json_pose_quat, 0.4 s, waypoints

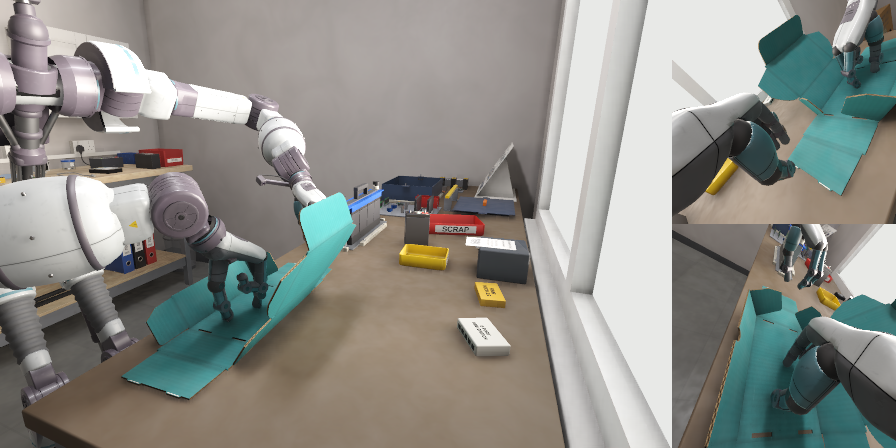R 666 70 23, 1 0 -100, 14 99 0, 28, tips 21 25 153, 22 91 154, 9 55 83. L 631 357 69, 25 -10 -96, -89 38 -27, 30, tips 21 -33 153, 29 -83 155, 6 -83 155. Base. Camera 1187 -389 364, -53 81 -26, 83 55 0
{"right": {"position": [0.666, 0.070, 0.023], "rotation": [0.003, 0.072, 0.997, 0.002], "gripper": 0.028, "thumb": [0.021, 0.025, 0.153], "index": [0.022, 0.091, 0.154], "middle": [0.009, 0.055, 0.083]}, "left": {"position": [0.631, 0.357, 0.069], "rotation": [0.076, -0.546, 0.827, -0.113], "gripper": 0.030, "thumb": [0.021, -0.033, 0.153], "index": [0.029, -0.083, 0.155], "middle": [0.006, -0.083, 0.155]}, "base": [0.000, 0.000, 0.000]}

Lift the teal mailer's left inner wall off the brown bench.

{"right": {"position": [0.666, 0.068, 0.005], "rotation": [0.001, 0.072, 0.997, -0.001], "thumb": [0.021, 0.025, 0.154], "index": [0.022, 0.091, 0.155], "middle": [0.009, 0.055, 0.088]}, "left": {"position": [0.635, 0.357, 0.066], "rotation": [0.074, -0.547, 0.827, -0.111], "index": [0.030, -0.083, 0.154]}}
